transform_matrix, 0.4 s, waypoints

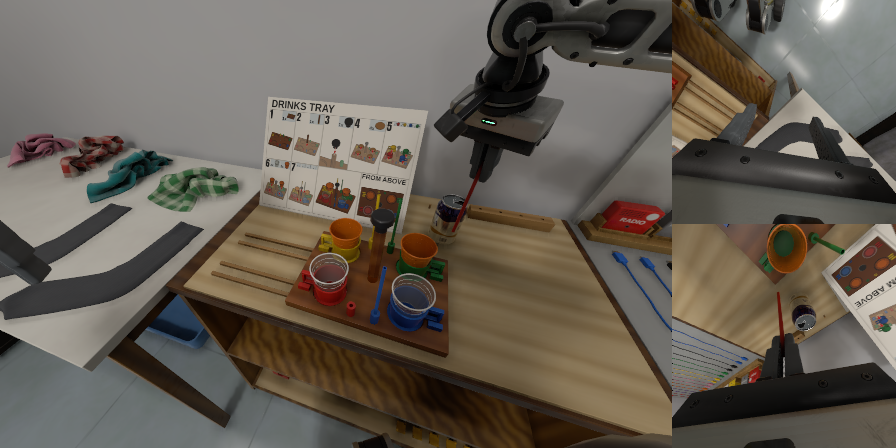R 410 -325 252, 17 -31 -94, 88 48 1, 5. L 345 300 243, 0 0 -100, 0 100 0, 75. Base. Head -13 41. Camera 122 -18 445, 73 -16 -66, -22 -98 0
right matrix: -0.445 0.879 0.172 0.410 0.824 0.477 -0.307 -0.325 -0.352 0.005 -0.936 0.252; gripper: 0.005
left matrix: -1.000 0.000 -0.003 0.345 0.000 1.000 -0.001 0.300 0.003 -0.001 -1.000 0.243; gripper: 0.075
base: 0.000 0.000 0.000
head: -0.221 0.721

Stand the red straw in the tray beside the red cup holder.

right matrix: -0.447 0.879 0.165 0.363 0.827 0.477 -0.298 -0.174 -0.341 0.004 -0.940 0.250; gripper: 0.000
left matrix: -1.000 0.000 -0.002 0.345 0.000 1.000 -0.001 0.300 0.002 -0.001 -1.000 0.243
